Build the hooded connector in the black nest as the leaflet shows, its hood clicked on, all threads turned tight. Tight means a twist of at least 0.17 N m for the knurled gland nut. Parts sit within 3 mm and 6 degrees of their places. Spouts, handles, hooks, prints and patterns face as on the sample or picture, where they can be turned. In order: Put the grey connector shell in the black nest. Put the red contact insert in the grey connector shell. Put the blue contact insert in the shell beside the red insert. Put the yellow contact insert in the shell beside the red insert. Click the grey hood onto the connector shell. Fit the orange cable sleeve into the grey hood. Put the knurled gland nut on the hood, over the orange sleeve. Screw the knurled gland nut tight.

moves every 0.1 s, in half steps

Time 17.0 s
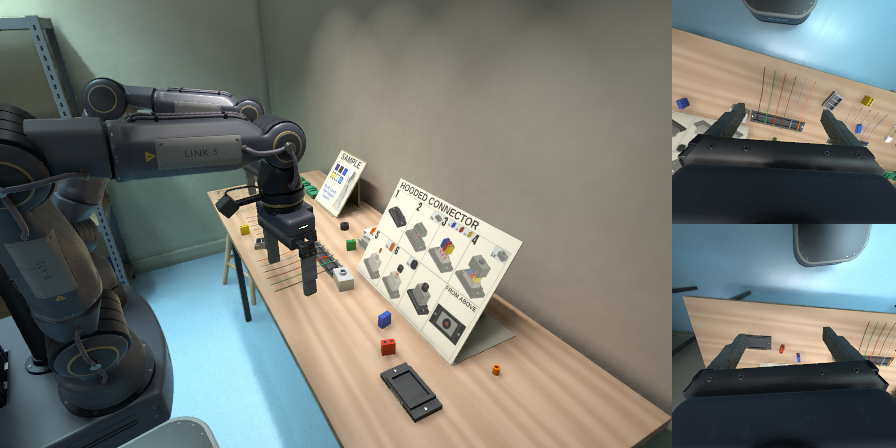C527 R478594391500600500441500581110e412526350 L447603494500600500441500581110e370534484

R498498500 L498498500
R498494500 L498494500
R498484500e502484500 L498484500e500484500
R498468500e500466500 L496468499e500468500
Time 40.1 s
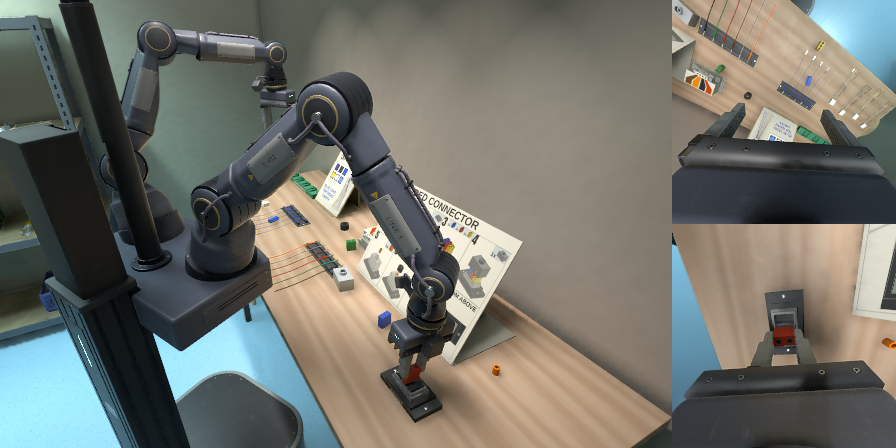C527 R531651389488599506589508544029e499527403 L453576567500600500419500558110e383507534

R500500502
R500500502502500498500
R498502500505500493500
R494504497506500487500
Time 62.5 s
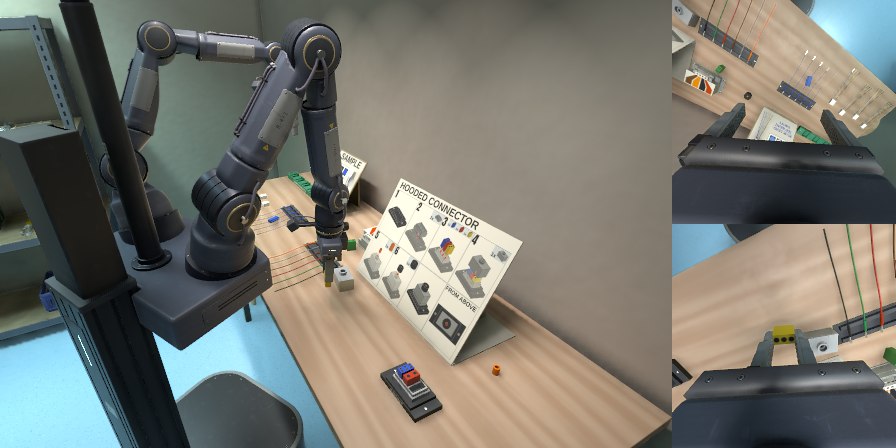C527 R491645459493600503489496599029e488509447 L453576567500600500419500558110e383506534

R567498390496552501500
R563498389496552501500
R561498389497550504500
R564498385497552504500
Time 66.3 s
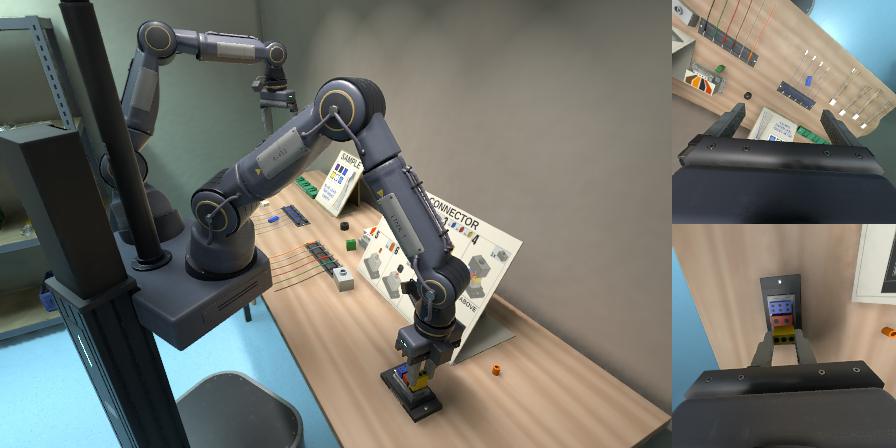C527 R534651385491600504589506544029e505529411 L453576567500600500419500558110e383506534

R494502501492500483500
R494504501494500485500
R496508501
R498512500
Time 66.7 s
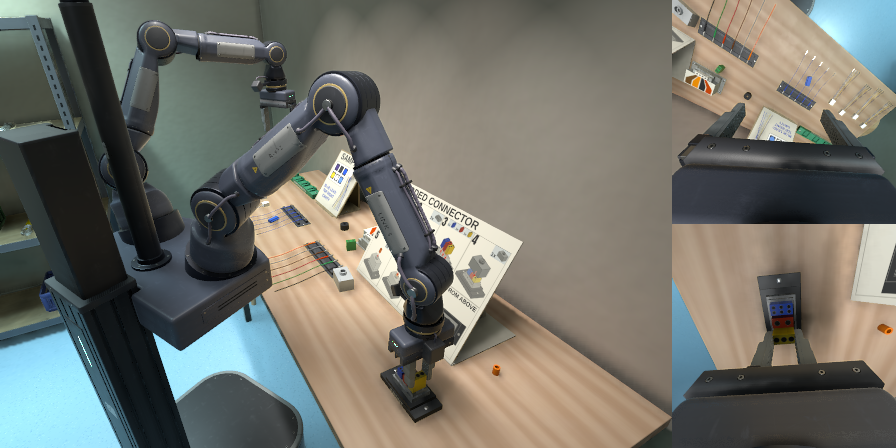C527 R534652385499600500590500544029e503527411 L453576567500600500419500558110e383506534

R498514500500500500500
R498514500
R498514500
R498516500500500498500
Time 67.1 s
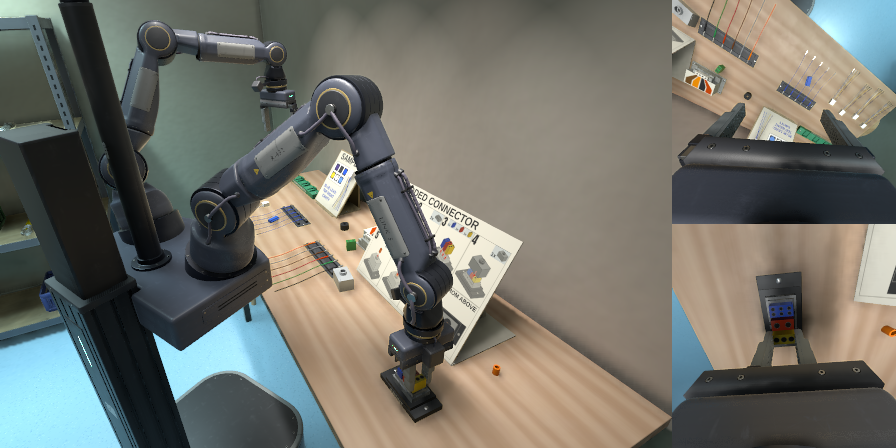C527 R534655385499600500590500544029e504528410 L453576567500600500419500558110e383507534

R498516500
R498516502
R498514502
R498518502
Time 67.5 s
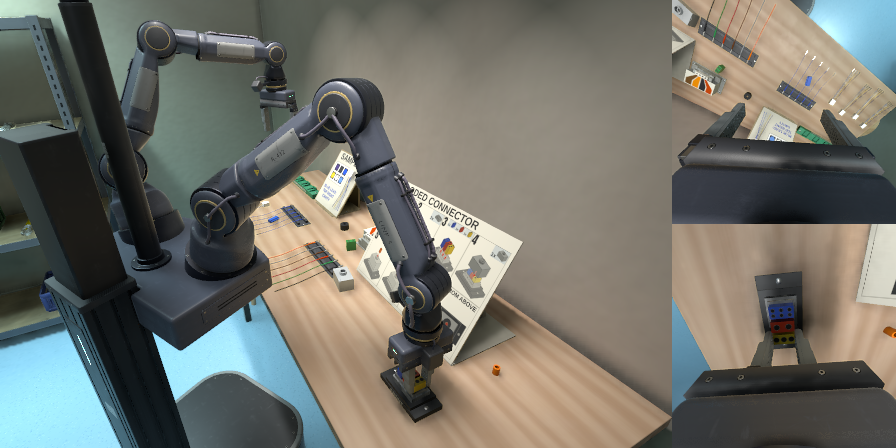C527 R534656385500600500590500544029e504529410 L453576567500600500419500558110e383506534

R498522502500500500500
R498528502
R498532502
hold
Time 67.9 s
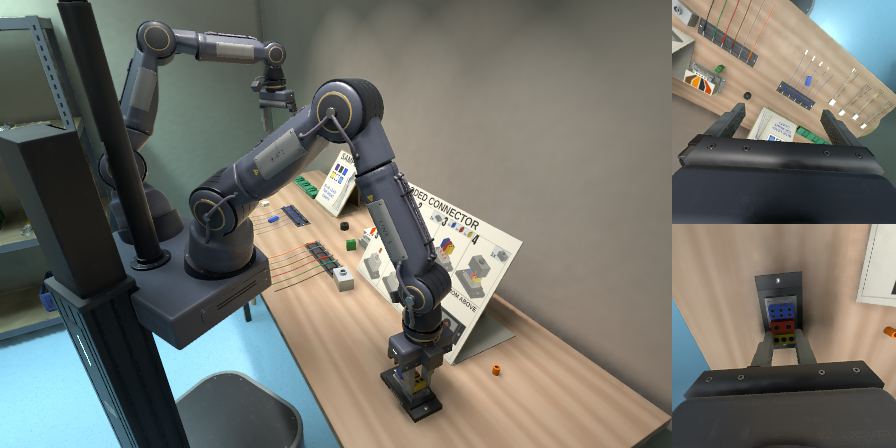C527 R534656385500600500590500544029e505530410 L453576567500600500419500558110e383506534

R500502498
R500502500
R498502500
hold
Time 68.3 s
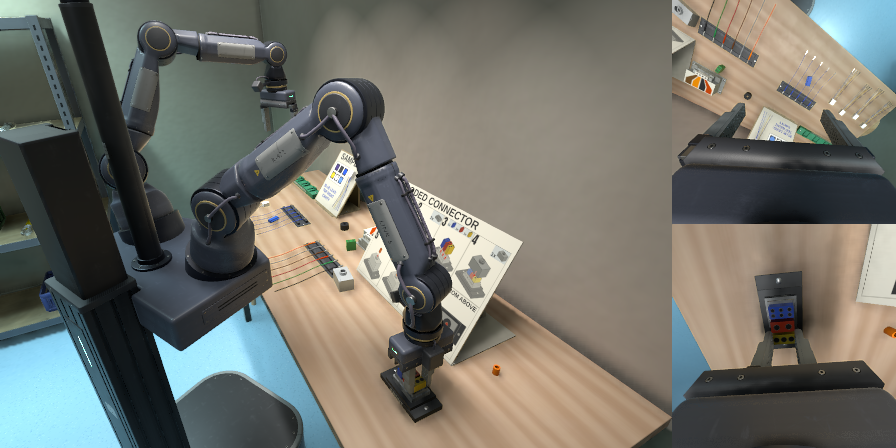C527 R534656385500600500590500544029e504529410 L453576567500600500419500558110e383507534

hold
hold
R498498500
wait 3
R498498500500500500516
hold
hold
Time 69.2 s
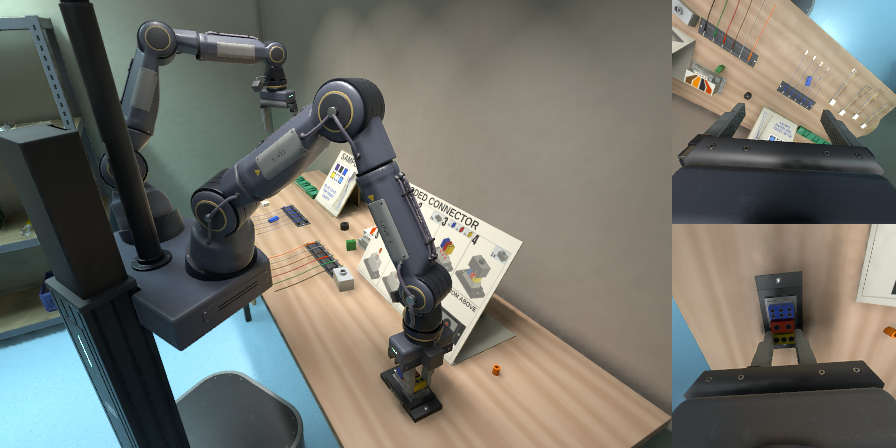C527 R534656385500600500590500544033e504529410 L453576567500600500419500558110e383506534

hold
hold
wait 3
R496492501
R496484501
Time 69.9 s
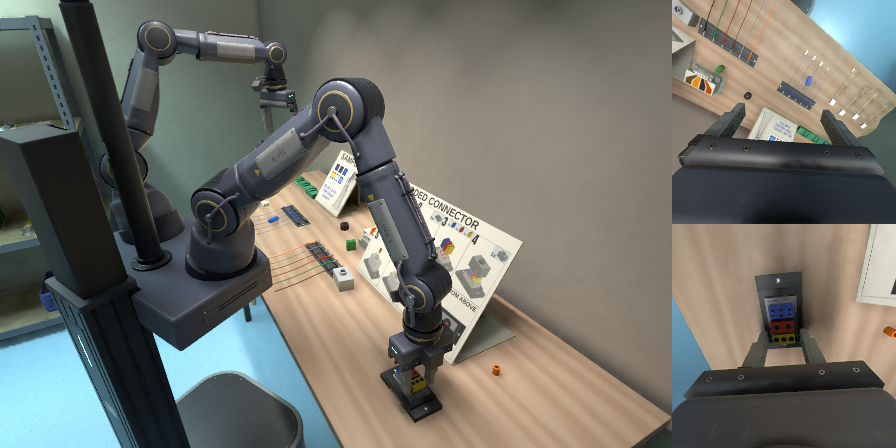C527 R534655385500600500590500544045e504529410 L453576567500600500419500558110e383506534

R493474505
R492470513500502500500
R483474538500504500500
R475482567500504500517
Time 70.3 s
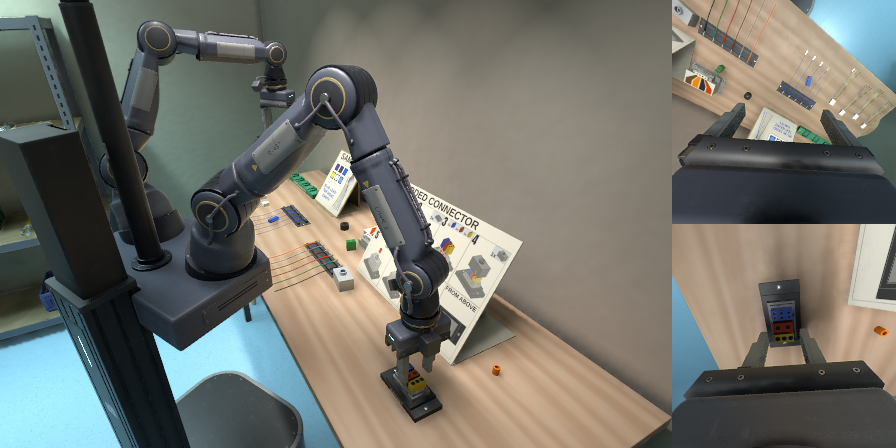C527 R532650389500600500590500543045e501524413 L453576567500600500419500558110e383506534

R465490594500504500500
R459494612500506500500
R454496617500506500500
R454498623500506500500
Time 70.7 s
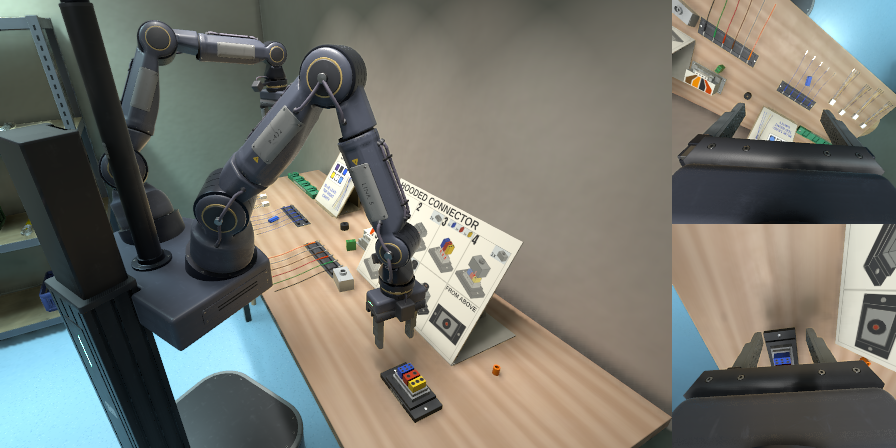C527 R524649412500600500592500539062e498517425 L453576567500600500419500558110e383506534

R456498621500508500500
R456500621500508500500
R456500617500506500500
R454498621502506500500
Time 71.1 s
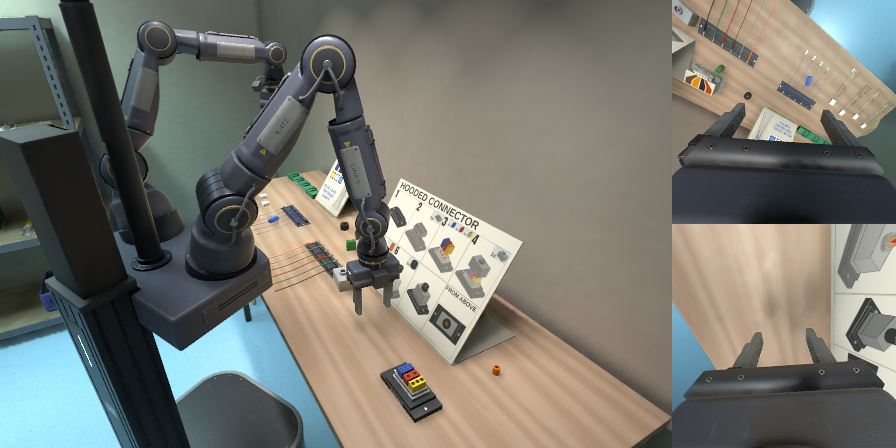C527 R515649438500600499594500534062e496514442 L453576567500600500419500558110e383506534

R456498619502506500500
R455498623500506500500
R456498621500506500500
R456498617502506500500
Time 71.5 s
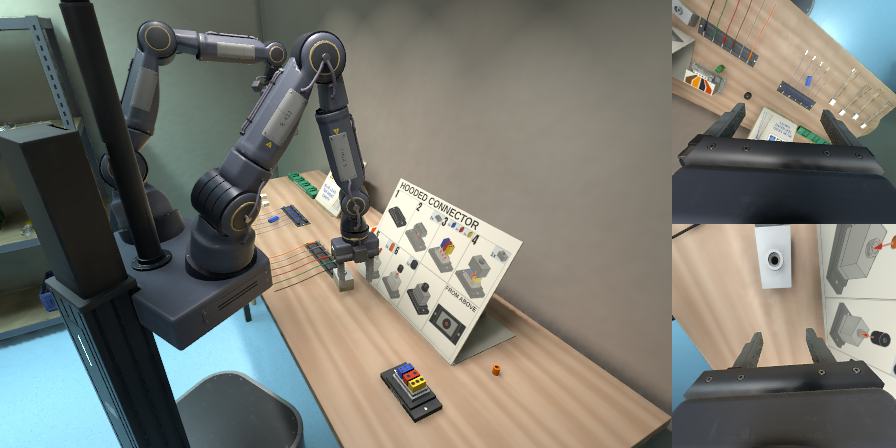C527 R506649464500600499596500529062e489514463 L453576567500600500419500558110e383506534

R460500604502504498500
R467502584500504498500
R479506556
R490510529
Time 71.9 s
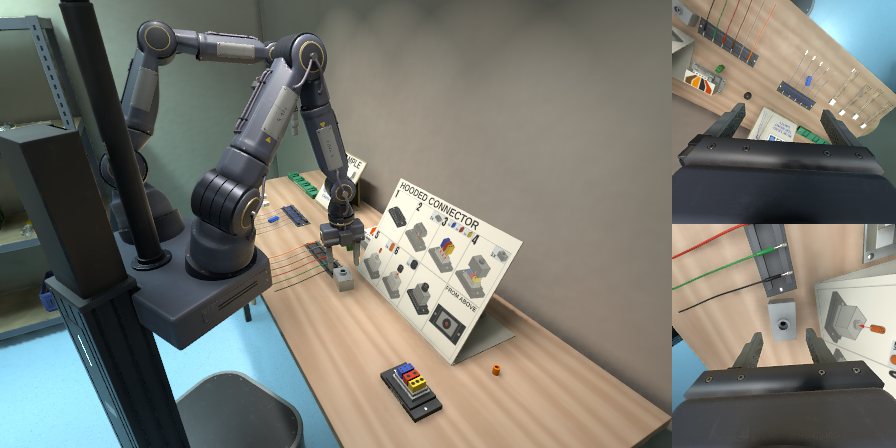C527 R500650482501600499596500526062e480515478 L453576567500600500419500558110e383506534

R497512510
R498510502502500500500
R498506498
hold
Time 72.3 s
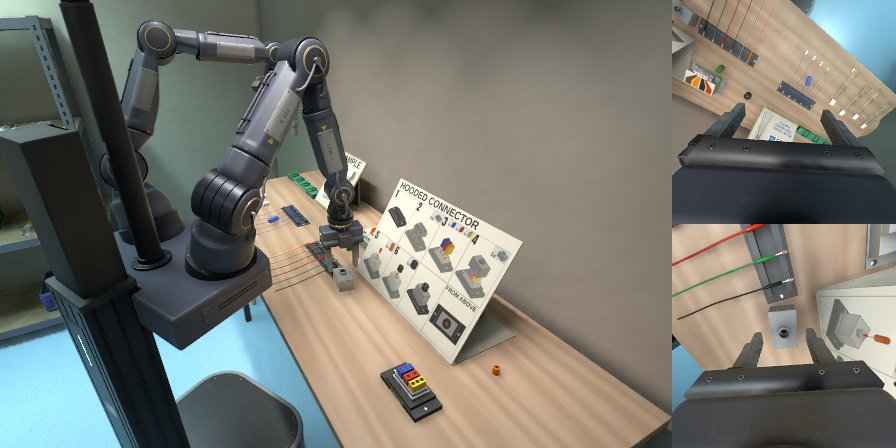C527 R499652483500600500596500526062e482517479 L453576567500600500419500558110e383506534

hold
hold
R500512500
R500526498
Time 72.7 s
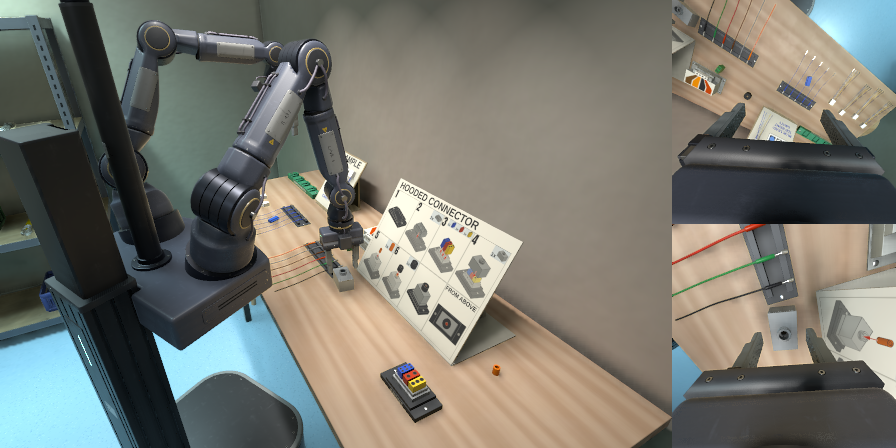C527 R499654483500600500596500526062e483518479 L453576567500600500419500558110e383506534

R498536498
R498540498
R498534498
R498522500502500502460
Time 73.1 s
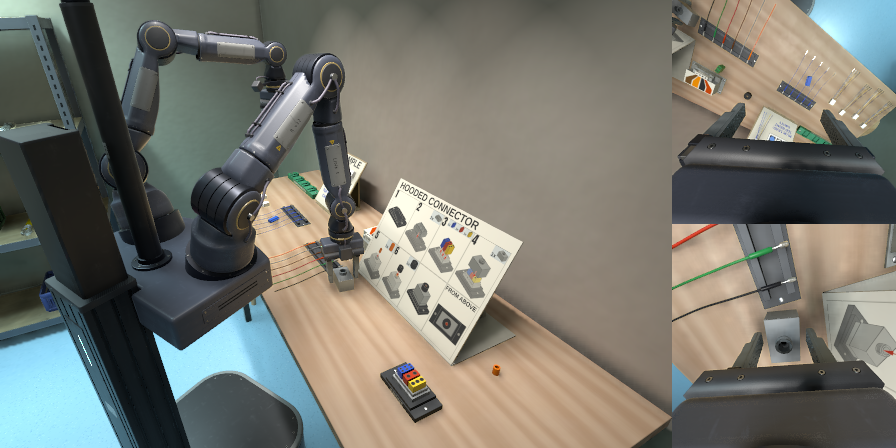C527 R499662483500600500596500526062e490525481 L453576567500600500419500558110e383506534

R498512500500500502460
R498504498500500500460
hold
R500498498500500500460
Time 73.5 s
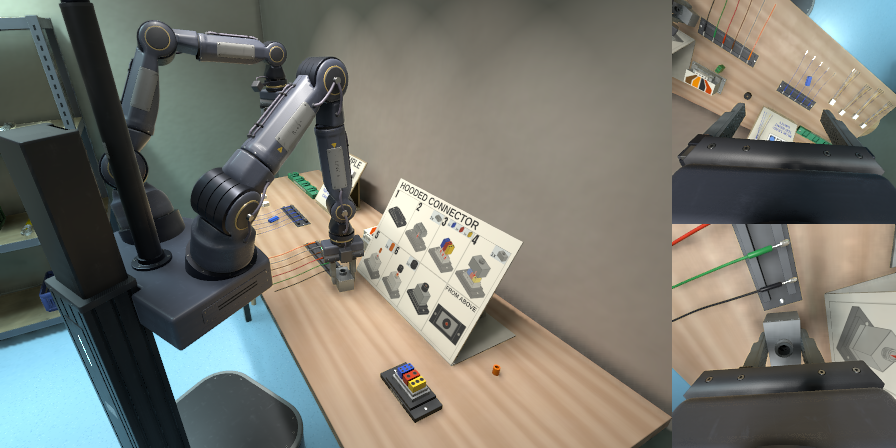C527 R499663483499600500596501526042e491526481 L453576567500600500419500558110e383506534

R500498500500500500490
R498498500500500498490
R498498500500500498490
hold
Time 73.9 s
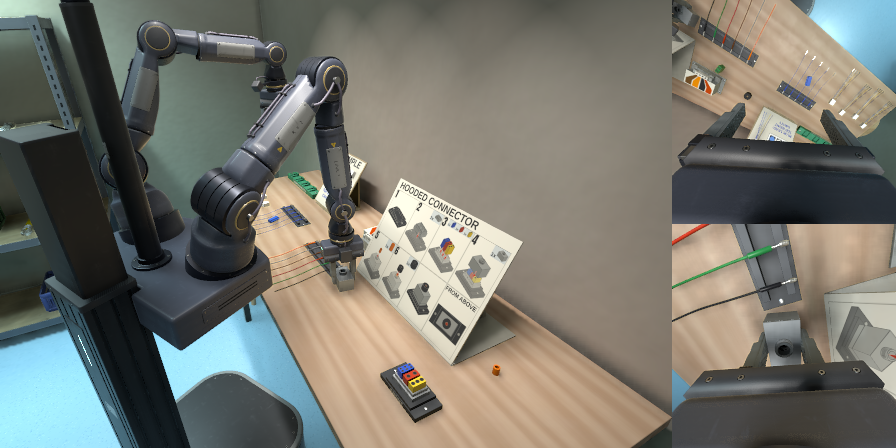C527 R499663483500600500596500526042e491526481 L453576567500600500419500558110e383506534

hold
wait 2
R498486498500500502500
R498474498
R496460499502498502500
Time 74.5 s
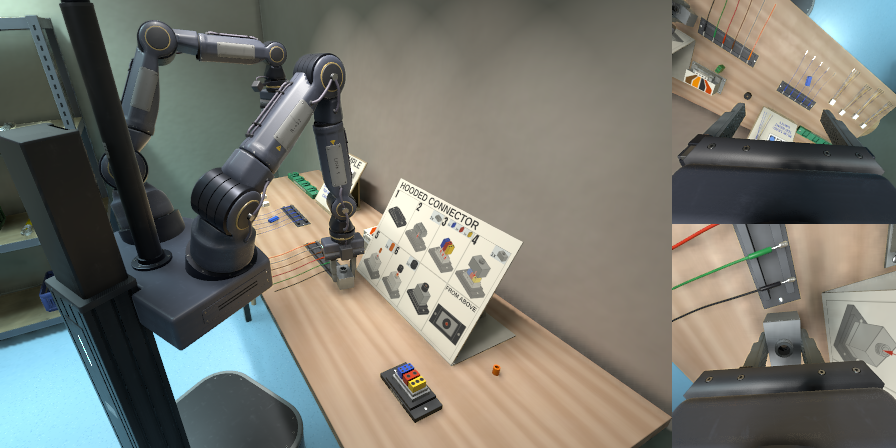C527 R499660483499600500596501526042e489524480 L453576567500600500419500558110e383506534

R499450494
R508450471500496502500
R518458442500496502500
R530470409500494502500
